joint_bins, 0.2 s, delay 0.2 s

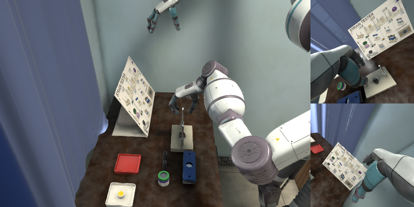R joints -4 146 -36 109 33 17 101, 529 -626 470, 0 0 -100, 100 0 0, 119, tips 21 -14 152, 30 130 154, 6 130 155. L joints 66 5 -86 106 21 -93 79, 503 -274 197, 2 -1 -100, -97 25 -2, 41, tips 22 -27 153, 33 -88 154, 9 -89 154. Torso joints 559. Base. Camera 786 710 976, -12 -80 -59, -99 16 -2

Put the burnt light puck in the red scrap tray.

128 128 128 128 128 128 128 255 128 128 128 128 128 128 128 128 128 124 129 125 123 123 134 128 88 128 128 128 128 128 128 128 128 128 128 128 128 128
